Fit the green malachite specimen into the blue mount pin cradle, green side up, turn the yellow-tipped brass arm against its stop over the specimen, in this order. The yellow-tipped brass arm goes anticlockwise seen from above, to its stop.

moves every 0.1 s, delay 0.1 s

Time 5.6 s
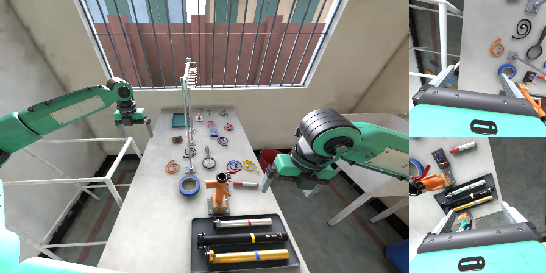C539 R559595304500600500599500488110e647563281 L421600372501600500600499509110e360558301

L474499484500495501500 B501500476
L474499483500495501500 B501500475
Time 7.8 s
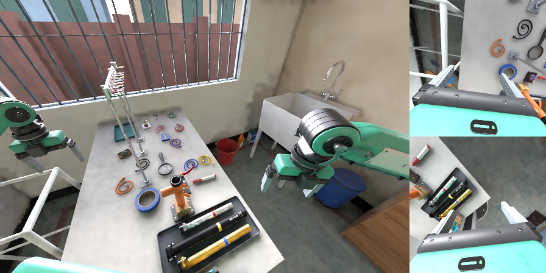C539 R559595304500600500599500488110e647563282 L368600330500600500590500545110e340561243

L490499486500497500500 B500500486
Re500500499 L492499487500498500500e500504488 B501500488
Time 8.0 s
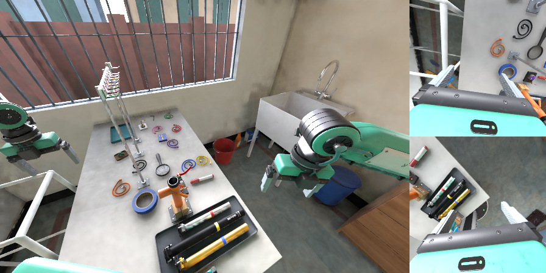C539 R559595304500600500599500488110e647563282 L366600327500600500589500546110e340561239

L493499489500498500500 B501500490
L494499491500498500500 B500500491
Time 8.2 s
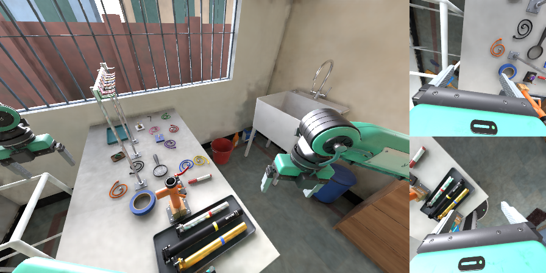C539 R559595304500600500599500488110e647563283 L364600325500600500588500548110e340561236

L495498491 B500500492
L496498492500499500500 B501499494
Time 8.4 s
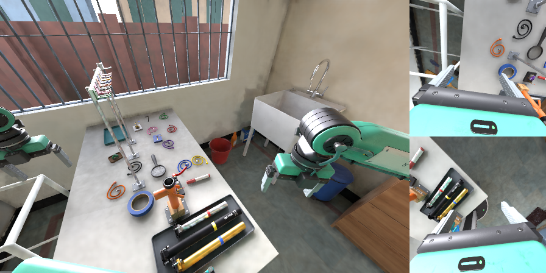C539 R559595304500600500599500488110e647562282 L363600323500600500587499549110e340561234

L497499494 B501500496
B500500497
